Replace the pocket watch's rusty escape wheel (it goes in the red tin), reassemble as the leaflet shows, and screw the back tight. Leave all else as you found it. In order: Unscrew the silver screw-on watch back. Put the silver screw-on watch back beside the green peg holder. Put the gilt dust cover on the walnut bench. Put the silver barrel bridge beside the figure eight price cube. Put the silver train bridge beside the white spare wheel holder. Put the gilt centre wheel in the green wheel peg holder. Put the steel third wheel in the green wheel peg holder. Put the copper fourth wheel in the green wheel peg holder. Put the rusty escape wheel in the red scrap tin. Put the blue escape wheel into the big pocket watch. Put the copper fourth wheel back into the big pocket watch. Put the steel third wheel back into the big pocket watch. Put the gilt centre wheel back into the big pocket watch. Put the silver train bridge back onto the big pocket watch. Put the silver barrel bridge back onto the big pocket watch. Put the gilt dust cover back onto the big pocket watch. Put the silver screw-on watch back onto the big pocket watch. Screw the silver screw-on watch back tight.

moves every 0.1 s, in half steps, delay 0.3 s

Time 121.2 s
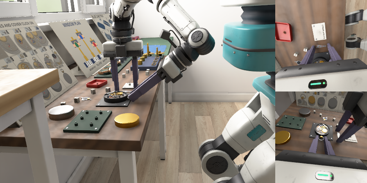C518 R492565439422562513517500599024e520483489 L487568462500600500599500484051e508481392

hold
L500502500500500500504
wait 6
L500486500
L498470499
L497452493
L497446483498502499500
L486456457498504496500
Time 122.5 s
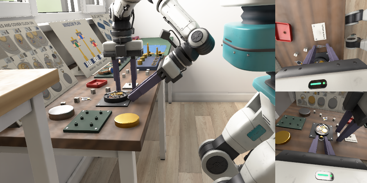C518 R492565439422562513517500599024e520483489 L487567462500600500599500484045e508481392

L477474431498506496500
L472490416499508494500
L472498416499508494500
L478508429498506496500
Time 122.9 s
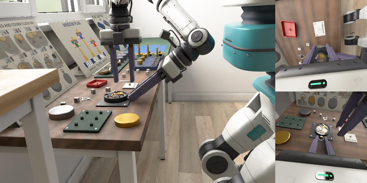C518 R492565439422562513517500599024e520483489 L485557457501600499598499483045e508475387

L484516448497506498500
L490522472
L495520489
L498512499
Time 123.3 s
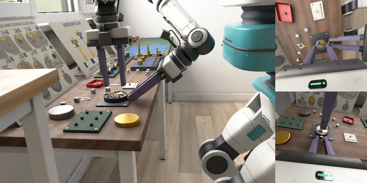C518 R492565439422562513517500599024e520483489 L479556440504600499597496477045e508475374

hold
hold
hold
hold
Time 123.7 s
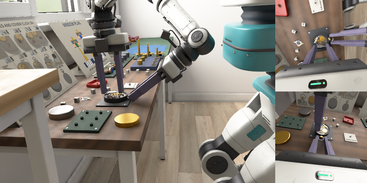C518 R492565439422562513517500599024e520483489 L478560436504600497597495476045e508477372

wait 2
L500504500504500501500
L502508501507500500500
L502508501507500500500
L500506500
L500506500
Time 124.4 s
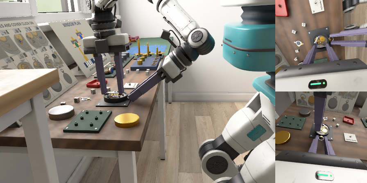C518 R492565439422562513517500599024e520483489 L478560436504600499597496476045e508478372

L500506500
L500504500
L500502500500500500510
L500502500500500500507
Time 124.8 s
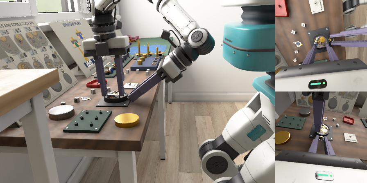C518 R492565439422562513517500599024e520483489 L478562436504600502597496476045e509479370

hold
hold
hold
hold
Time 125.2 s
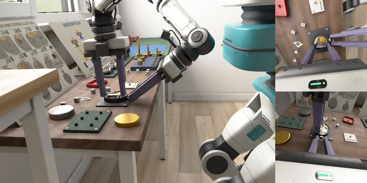C518 R492565439422562513517500599024e520483489 L478562436504600502597497476055e509479370

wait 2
L500492500
L500484500
hold
L500496500
L500500500500500500460
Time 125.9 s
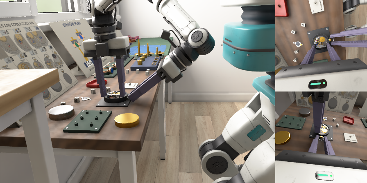C518 R492565439422562513517500599024e520483489 L478561436504600502597496476052e509479370

L500500500500500500460
L500500500500500500460
L500500500500500500460
L500500500500500500480
